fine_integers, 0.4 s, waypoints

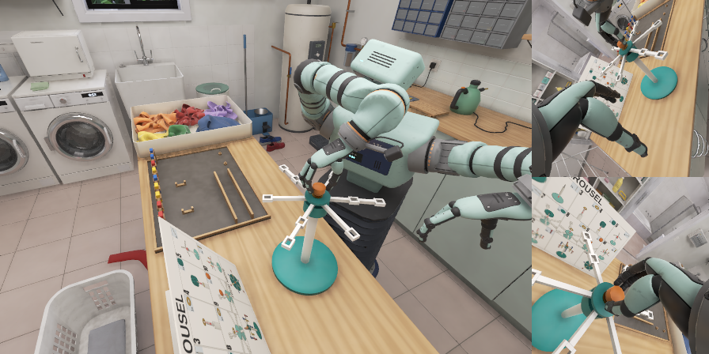R 526 44 295, 0 -1 -100, 73 -68 1, 28, tips 11 18 105, 18 59 105, 3 59 105. L 503 296 308, 1 1 -100, -47 88 0, 81, tips 13 10 103, 18 -89 104, 3 -90 105. Base. Camera 935 231 647, -61 -51 -60, -66 75 2
52625,4388,29546,28690,12542,-81,2820,1142,1810,10455,1798,5873,10523,349,5908,10535,50306,29612,30770,-7601,30369,67,8060,1269,1042,10328,1779,-8906,10425,343,-8955,10524,0,0,0

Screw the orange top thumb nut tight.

52325,4309,29614,20685,23662,-138,3547,1235,1473,10456,1798,6249,10527,349,6308,10535,50280,29437,30825,-7598,30366,105,8060,1268,1034,10331,1783,-8904,10426,343,-8953,10525,-21,8,5
